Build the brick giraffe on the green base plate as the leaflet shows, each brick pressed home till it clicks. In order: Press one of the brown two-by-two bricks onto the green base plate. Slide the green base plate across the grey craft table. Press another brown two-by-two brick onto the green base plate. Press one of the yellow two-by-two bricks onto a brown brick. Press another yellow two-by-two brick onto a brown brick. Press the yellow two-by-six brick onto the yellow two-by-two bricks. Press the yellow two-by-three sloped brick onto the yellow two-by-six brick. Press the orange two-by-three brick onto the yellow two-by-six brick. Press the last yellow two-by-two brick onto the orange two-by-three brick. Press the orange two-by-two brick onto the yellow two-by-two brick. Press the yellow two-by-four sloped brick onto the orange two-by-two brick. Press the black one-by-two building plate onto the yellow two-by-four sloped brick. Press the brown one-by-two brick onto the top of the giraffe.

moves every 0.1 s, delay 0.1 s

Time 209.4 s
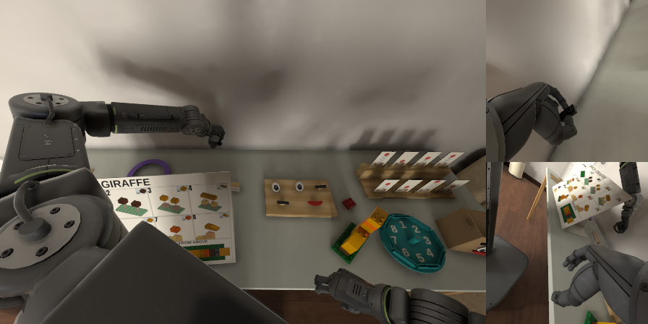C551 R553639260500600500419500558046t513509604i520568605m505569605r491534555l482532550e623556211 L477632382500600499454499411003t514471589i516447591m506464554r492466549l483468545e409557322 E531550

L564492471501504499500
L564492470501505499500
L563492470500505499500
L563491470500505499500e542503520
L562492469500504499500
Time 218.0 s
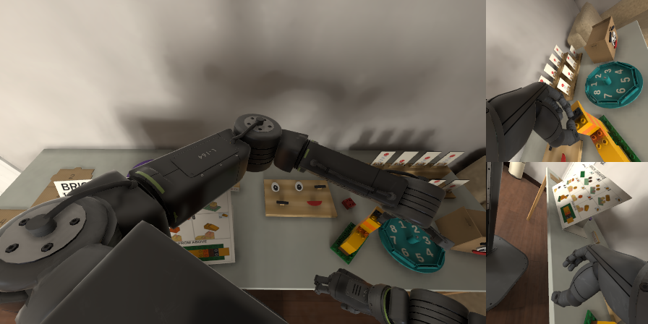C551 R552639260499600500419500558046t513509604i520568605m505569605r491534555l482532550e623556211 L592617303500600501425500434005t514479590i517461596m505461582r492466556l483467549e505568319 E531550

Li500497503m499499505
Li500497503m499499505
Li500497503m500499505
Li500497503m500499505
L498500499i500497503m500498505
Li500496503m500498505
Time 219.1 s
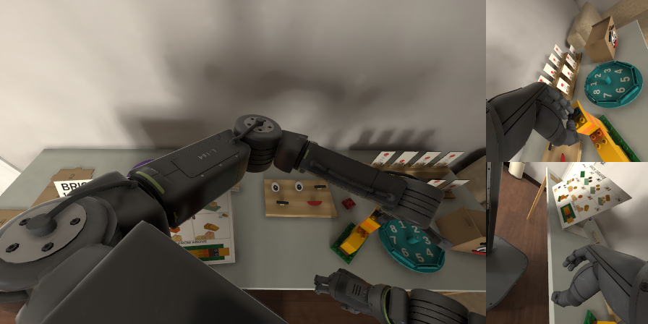C551 R552639260499600500419500558046t513509604i520568605m505569605r491534555l482532550e623556211 L592618303500600500425500434014t514479590i518450605m504455599r492466556l483467549e505568319 E531550

Lm500497504
Lm500497504
L498499500
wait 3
L499501500
L499502500
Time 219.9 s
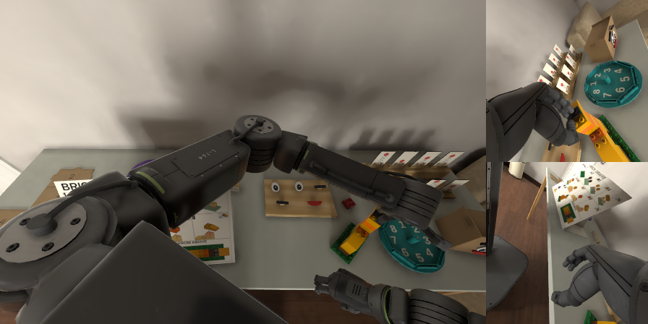C551 R552639260499600500419500558046t513509604i520568605m505569605r491534555l482532550e623556211 L592618303500600501425500434016t514479590i518450605m504450605r492466556l483467549e505568319 E531550

L499504500
L499504499
L498504499
L498505499i500499501m499498500e500499500
L498506500i500498501
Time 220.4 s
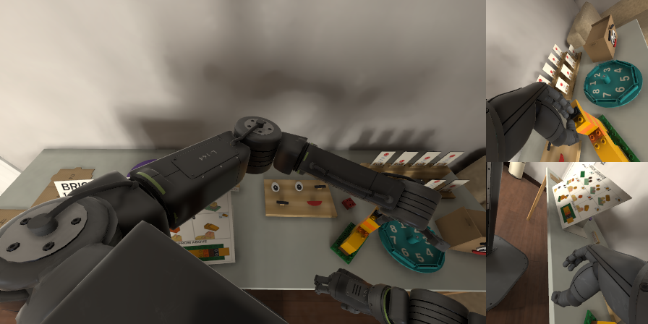C551 R552639260499600500419500558046t513509604i520568605m505569605r491534555l482532550e623556211 L592619303500600501425500434015t514479590i518451605m504451605r492466556l483467549e505569319 E531550

L499506500i500497502m498496501
L499506500i501496502m498496501
Li501495502m499497502
Li501493502m501498502
Li501492501m503501502
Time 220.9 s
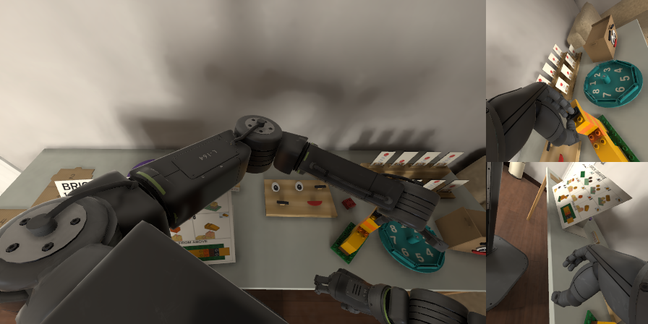C551 R553639260499600500419500558046t513509604i520568605m505569605r491534555l482532550e623556211 L592620303500600501425501434017t514479590i518452606m502448605r492466556l483467549e505568319 E531550

Li501490501m503503501
Li501491500m503504500
Li500491501
Li500493501m500500501
L498498500i499497502m497496501
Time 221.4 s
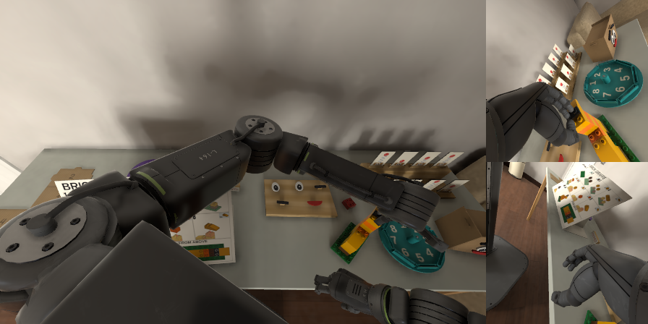C551 R553639260499600500419500558046t513509604i520568605m505569605r491534555l482532550e623556211 L592620303500600501425501434016t514479590i518448604m505453605r492466556l483467549e505569319 E531550

L498486500i499503501m497493501
L499476501i499508500m496491500e500484504
L499472500i500507499m499498500e502476504
L498475499i500502500m501502499e503475503
L498480499i501498500m502504500
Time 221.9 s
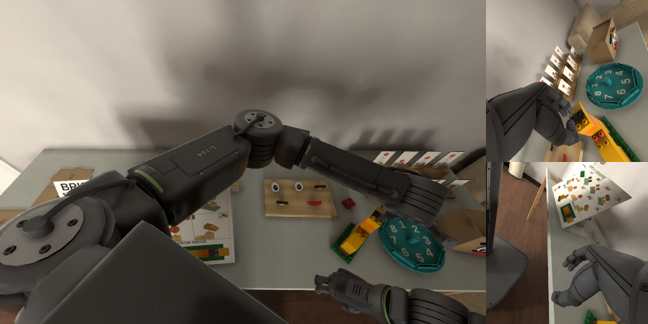C551 R552639260499600500419500558046t513509604i520568605m505569605r491534555l482532550e622556211 L592614303500600501425500434017t514479590i517453605m502446606r492466556l483467549e505564319 E531550

L498485499
hold
Li500499500
hold
hold
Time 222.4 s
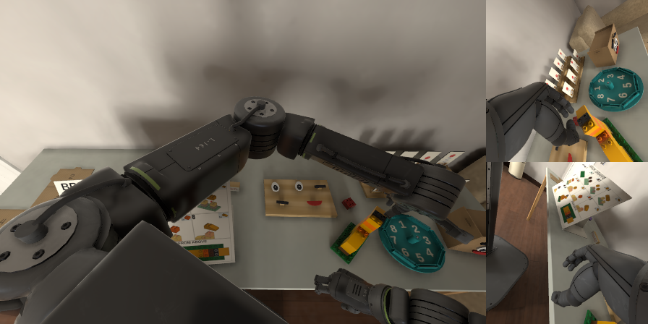C551 R552639260499600500419500558046t513509604i520568605m505569605r491534555l482532550e623556211 L592608303500600500425500434016t514479590i518450605m504449606r492466556l483467549e505559320 E531550

L499497500e500497500
L499496500e499493501
L499496500e499493501
L498497499499500500500e501495500
hold
hold
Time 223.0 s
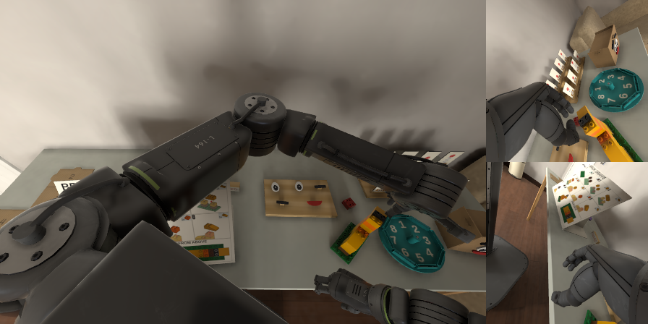C551 R552639260499600500419500558046t513509604i520568605m505569605r491534555l482532550e623556211 L592608303500600500425500434016t514479590i518450605m504449606r492466556l483467549e505557320 E531550

hold
B500500501
B499500508
B498499520
B496498535
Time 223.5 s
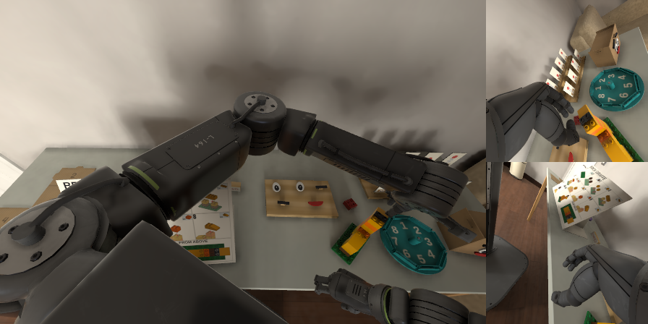C551 R552639260499600500419500558046t513509604i520568605m505569605r491534555l482532550e622556210 L592607303499600500425499434016t514479590i518450605m504449606r492466556l483467549e506557321 E531550

B494498549
B493498560
B492497568
B491497573
B491497575
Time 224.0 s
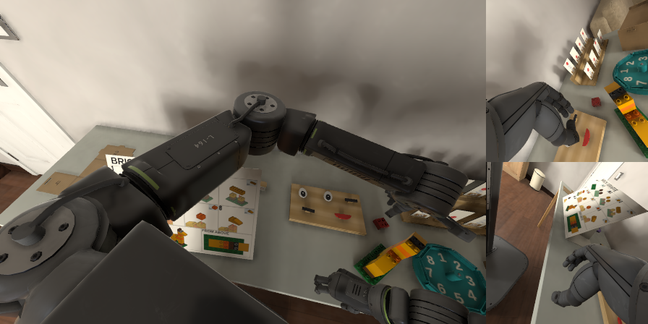C551 R552639260499600500419500558046t513509604i520568605m505569605r491534555l482532550e623556207 L592607303500600500425499434016t514479590i518450605m504449606r492466556l483467549e508557321 E531550

B492497574
B492497570
L499500500 B493497562
B494498552
B495498540
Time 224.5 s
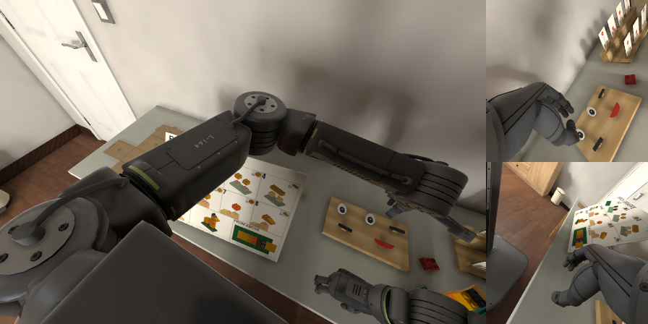C551 R552639260499600500419500558046t513509604i520568605m505569605r491534555l482532550e623556208 L592607303500600499425499434016t514479590i518450605m504449606r492466556l483467549e508557320 E531550

B497499525
B499500511
hold
hold
hold
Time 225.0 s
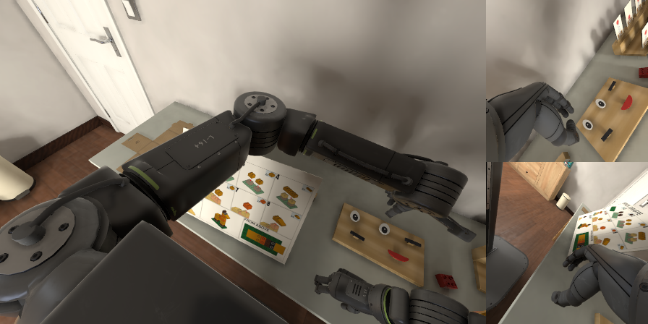C551 R552639260499600500419500558046t513509604i520568605m505569605r491534555l482532550e623556211 L592608303500600500425499434016t514479590i518450605m504449606r492466556l483467549e505557320 E531550

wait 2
Lt500502503i500494501m500503498
Lt501510511i499481503m500512487
Lt500522514i497469501m501515472
Lt499524510i496468497m502510463l500500501
Lt498522502i496479495m502502470
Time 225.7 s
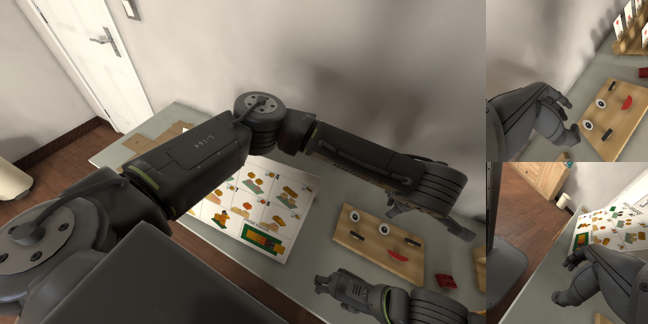C551 R552639260499600500419500558046t513509604i520568605m505569605r491534555l482532550e623556211 L592608303500600500425499434029t514488601i517432608m504461592r492466556l483467549e505557321 E531550

Lt499513499m500499484
Lm500499495
hold
hold
L490496508500501500500t500498501i500502500e490496508
L480494519500502500500t500492501i500508500e480491516
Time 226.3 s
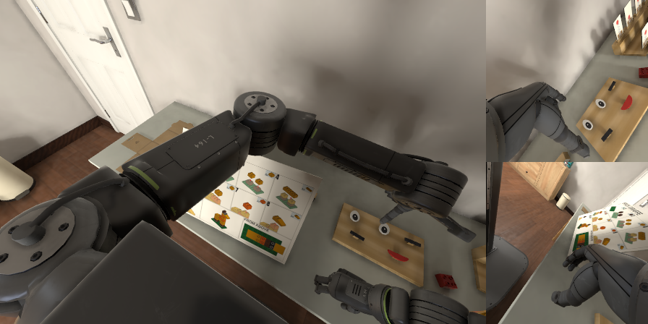C551 R552639260499600500419500558046t513509604i520568605m505569605r491534555l482532550e623556211 L592608303500600500425499434059t513511603i513415605m505464562r492466556l482467550e505557321 E531550

L466492533500503500500t500489501i500511500e462489527
L457492542500504500500t500488501e450492531
L451492548500505500500i500501499e443492531
L449492549500505500500i499500500e440493527
L449493549500505500500t500493501i500512500m500500499r500500499l500500499e437494523
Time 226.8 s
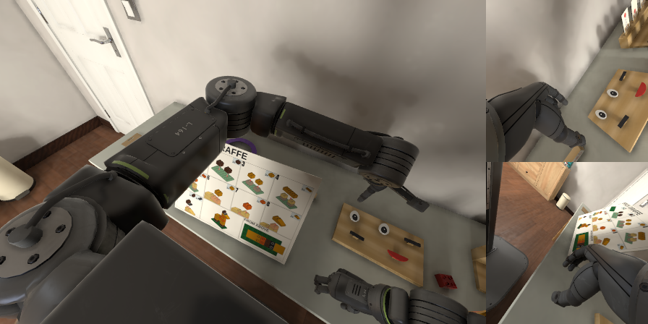C551 R552639260499600500419500558046t513509604i520568605m505569605r491534555l482532550e623556211 L579605316500600500422500437040t513497605i513426605m505463562r492466556l482467550e490554331 E531550

L449493549500505501500t500500499i500502500m500499500r500500499l500499500e438494518
L449494549500505501500t500498500i501503500m499500500l500499500
L448496549t500500499i500495500m500500501r500500501l500500501
L447499548499502500500r500500501
L446502547
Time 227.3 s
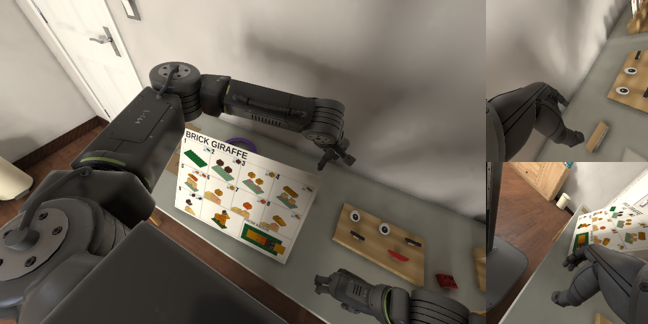C551 R552639260499600500419500558046t513509604i520568605m505569605r491534555l482532550e623556210 L558602337500600500418500443035t513494605i513430606m505463562r492466555l482467550e464551338 E531550

L446504546500499500500e446501497
L446506545e450501494
L445509544500497501500e453500492
L444512543500495501500e459502491
L444513542500494500500
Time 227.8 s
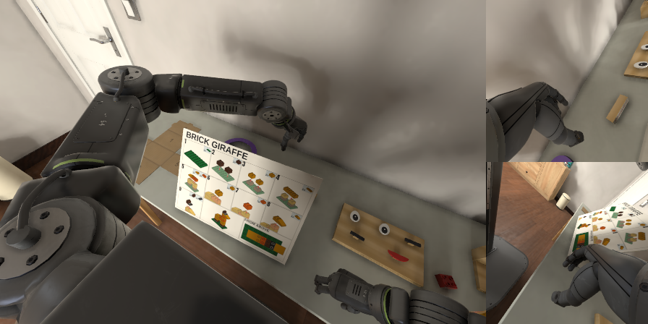C551 R552639260499600500419500558046t513509604i520568605m505569605r491534555l482532550e623556210 L535605357500600500418500443036t513494604i513428606m505463563r492466556l482467551e441552337 E531550

L445513541500494500500
L445513541500494500500
L445514541500494501500
L444514541501494500500
L444514541501494500500e481502491
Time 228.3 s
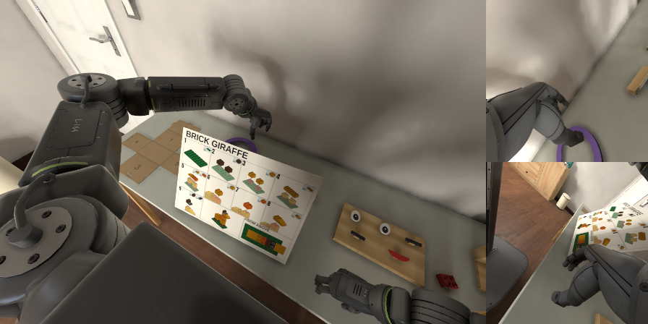C551 R552638260499600500419500558046t513509604i520568605m505569605r491534555l482532550e623555210 L512610375500600499423500436036t513494604i513428606m505463563r492466556l482467551e426554332 E531550

L444515540501494500500
L444515539500495500500
L443518536500495501500
L442521532
L441526525
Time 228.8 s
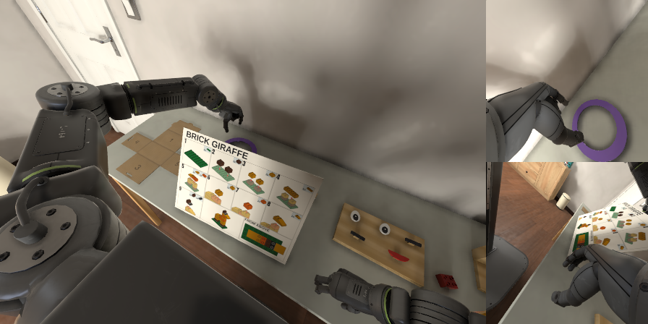C551 R553639260499600500419500558046t513509604i520568605m505569605r491534555l482532550e623556210 L488617393500600499428500430036t513494604i513428606m505463563r492466556l482467551e418556328 E531550

L441531517501501500500
L442536506501504500500
L445540497501506500500
L451543492501507500500
L460545491500506500500
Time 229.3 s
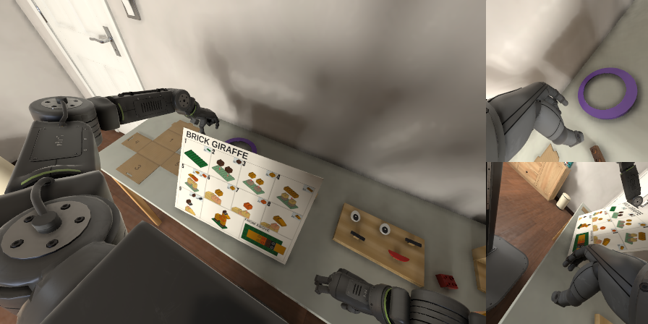C551 R553639260499600500419500558046t513509604i520568605m505569605r491534555l482532550e623556210 L464631399500600499427500432036t513494604i513428606m505463563r492466556l482467551e413561324 E531550

L474542493500505500500
L487536495e509516502
L496523497
L499511498
hold
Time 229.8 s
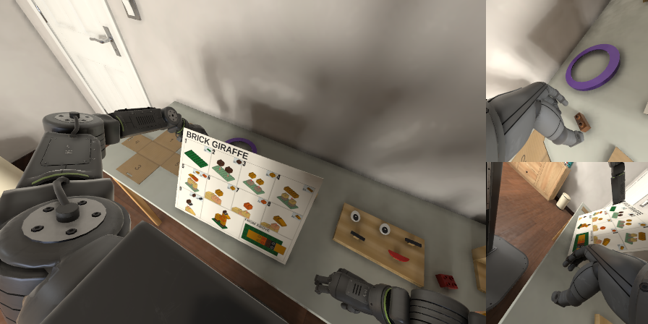C551 R553639260500600500419500558046t513509604i520568605m505569605r491534555l482532550e624556210 L453648397500600499423500436036t513494604i513428606m505463563r492466556l482467551e413568322 E531550

hold
hold
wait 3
L501498498
L502498498
hold
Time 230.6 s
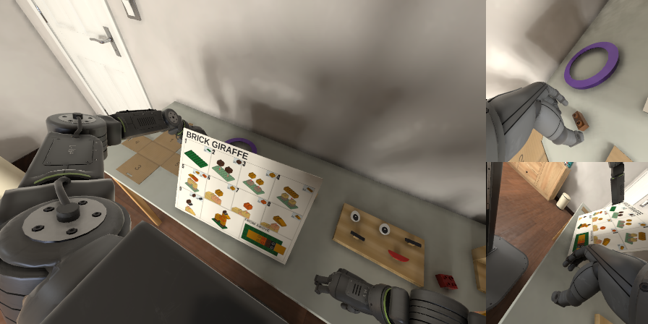C551 R553639260500600500419500558046t513509604i520568605m505569605r491534555l482532550e623556211 L453649397500600499423500436036t513494604i513428606m505463563r492466556l482467551e413569323 E531550

hold
hold
L500507499t500495500i500503500
L500515499i500504500
L500520500501499500500t500495500
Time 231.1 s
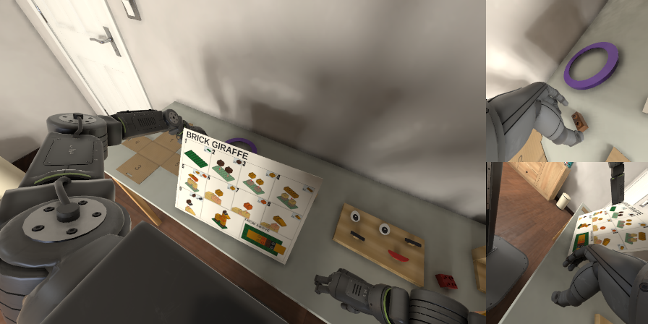C551 R553639260500600500419500558046t513509604i520568605m505569605r491534555l482532550e623556211 L453650397500600499423500436033t513492604i513429606m505463563r492466556l482467551e414569323 E531550

L499520500t500495500i500504500
L500513499i500505500
Lt500496500i500505500
Lt500496500i500505500
L500499499t500496500i500506500
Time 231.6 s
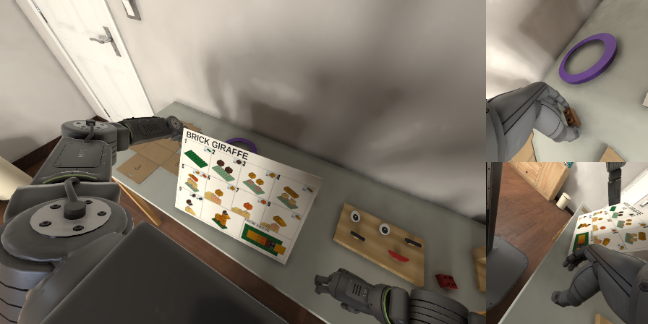C551 R553639260500600500419500558046t513509604i520568605m505569605r491534555l482532550e623556210 L453656397500600500423500436023t513486604i513436606m505463563r492466556l482467551e416573323 E531550

Lt500496500i500506500
Lt500496500i500506500
Lt500499500i500502500
Lt500492499i501510498m500500499r500500499l500500499
Lt501483496i503518494m500500497r500500497l501500498
Lt502476493i504524491
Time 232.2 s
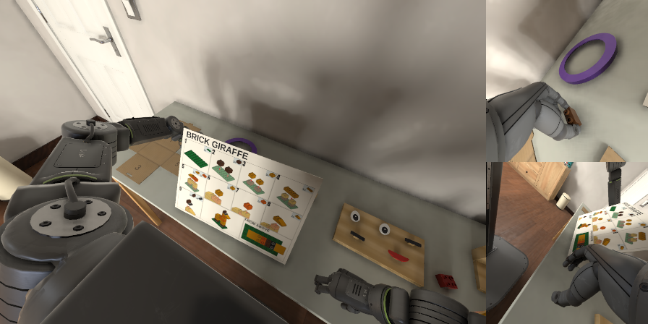C551 R553639260500600500419500558046t513509604i520568605m505569605r491534555l482532550e623556211 L453656397500600500423500436018t513482605i513441606m505463563r492466556l482467550e416573323 E531550

Lt502476492m500500497l501500498
Lt502475492i502523492m500500497r500500498l501500498
Lt503475492i500523491r500500498
Lm500500497r500500498l500500498
Lt505476493i500524491r500500498l500500498
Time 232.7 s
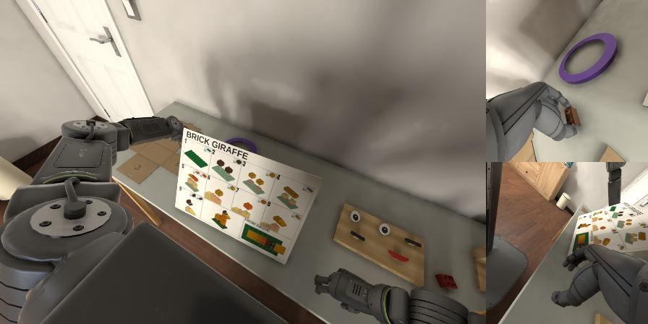C551 R553639260500600500419500558046t513509604i520568605m505569605r491534555l482532550e623556211 L453656397500600500423500436015t511481604i516443606m505463558r492466552l483467547e417573323 E531550

hold
L500491499t505476492m500500498r500500498l500500498
L501477499
L507462501500502500500
L518450503500504500500t501476492m500499498r500499499l500499499
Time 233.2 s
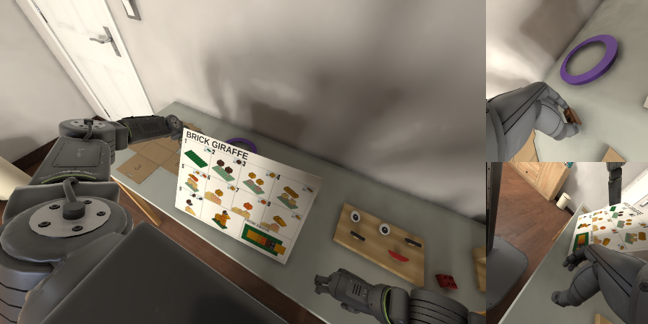C551 R553639260500600500419500558046t513509604i520568605m505569605r491534555l482532550e623556210 L453654397500600500423500436015t515481604i512443605m505463555r492467549l482467545e415572323 E531550

L533448506500507500500
L548454509500509500500e517484515
L558462512500511500500
L563467514500512500500t499476492r499499499l500499499
L564468513500512500500
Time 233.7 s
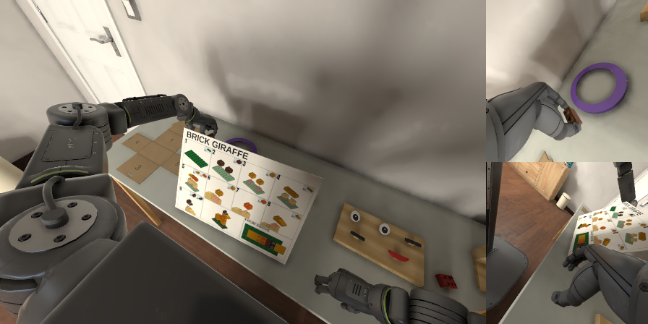C551 R553639260500600500419500558046t513509604i520568605m505569605r491534555l482532550e624556211 L467635400500600500417500444016t515481604i512443605m505462553r492466548l482466544e418564327 E531550

L564468511500513500500
L564467507501513500500
L563466502501514500500r500499499
L561464494501515500500e541487512
L557461484500516500500
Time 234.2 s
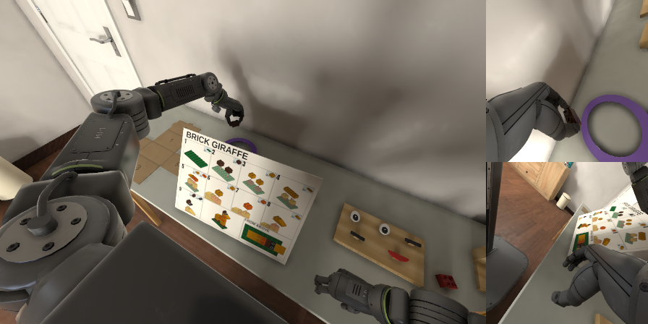C551 R553639260500600500419500558046t513509604i520568605m505569605r491534555l482532550e623556210 L494622405500600500408500460016t514481604i512443605m505462553r491465547l482465543e436562335 E531550

L550460472500516500500
L542460460500516500500
L533461450500516500500
L523464443500515500500
L515466438500515500500e478483496
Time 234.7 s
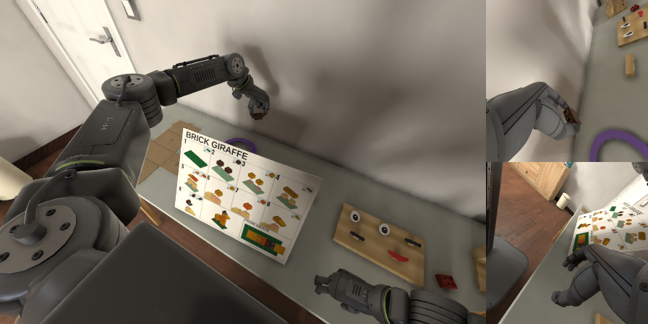C551 R552639260499600500419500558046t513509604i520568605m505569605r491534555l482532550e623556210 L515605393500600501402500483016t514481604i512443605m505462553r491464547l482465543e442555337 E531550

L509469435499514499500e476483493
L505470433499513500500
L504471433499512500500
L503472433499512500500
L503474433499513500500
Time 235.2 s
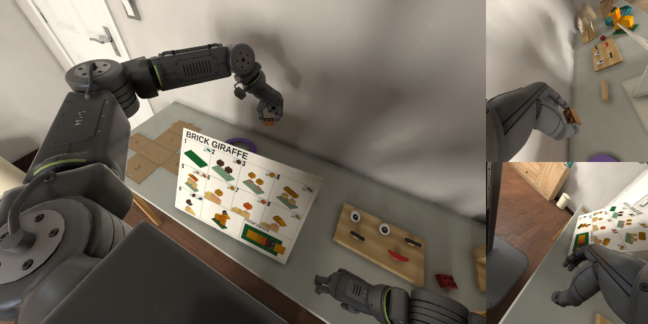C551 R552639260499600500419500558046t513509604i520568605m505569605r491534555l482532550e623556210 L520592367500600501400500503016t514481604i512443605m505462553r491464547l482465543e432548334 E531550

L503487443499511500500
L501505461499507500500
L501515479
L500514491
L499506497499501500500
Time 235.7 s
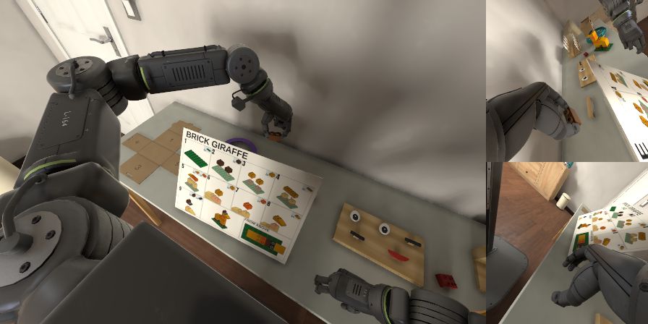C551 R552639260499600500419500558046t513509604i520568605m505569605r491534555l482532550e623556211 L522588347500600501401499516016t513481604i512443605m505462553r491464547l482465543e428547333 E531550

hold
hold
hold
Lt500477493
hold
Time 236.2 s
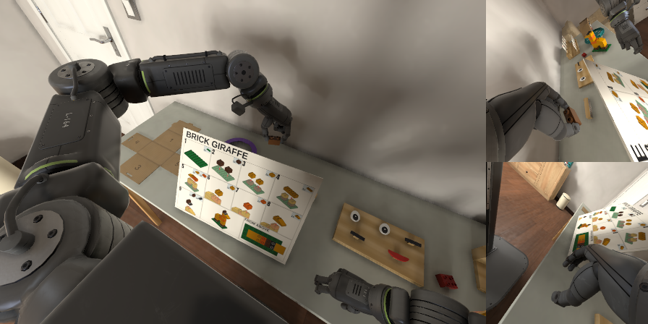C551 R552639260499600500419500558046t513509604i520568605m505569605r491534555l482532550e623556211 L522590346500600500401499517016t513481604i512443605m505462553r491464547l482465543e428548333 E531550

hold
L499500500
hold
hold
hold
B500500499
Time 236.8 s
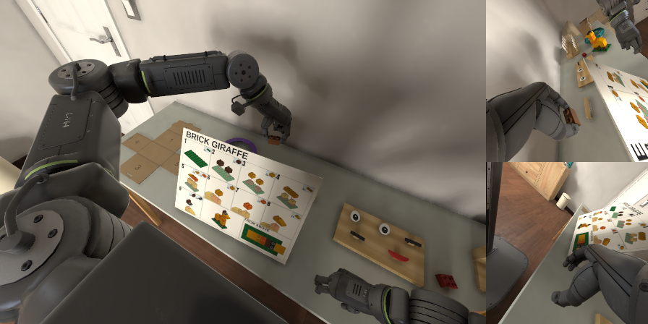C551 R552639260499600500419500558046t513509604i520568605m505569605r491534555l482532550e623556211 L522590346500600500401500517016t512481604i513443605m505462553r491464547l482465543e428548333 E531550

B500497491
B501492476
B502487458
L504499497500500500500t503476492 B502483444
B502480435
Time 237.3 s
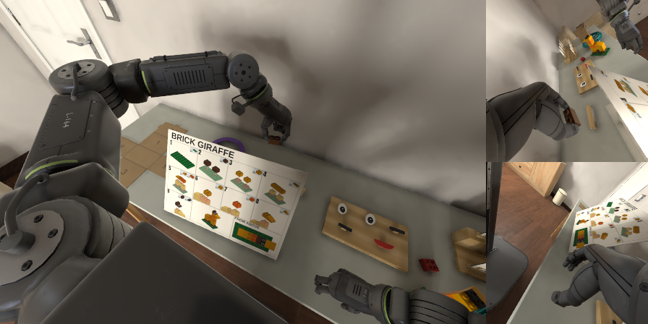C551 R553639260500600500419500558046t513509604i520568605m505569605r491534555l482532550e624556213 L522590346500600500401500517016t512481604i513443605m505462553r491464547l482465543e426548331 E531550

B502478433
B503479435
B502482443
B502486455
L497500500 B501491471
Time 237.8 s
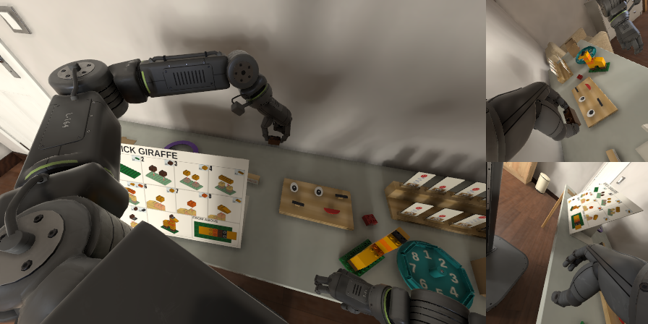C551 R552639260499600500419499558046t513509604i520568605m505569605r491534555l482532550e622556213 L521590346500600500401500517016t512481604i512443605m505462553r491464547l482465543e424548332 E531550

B500497487
hold
hold
hold
hold
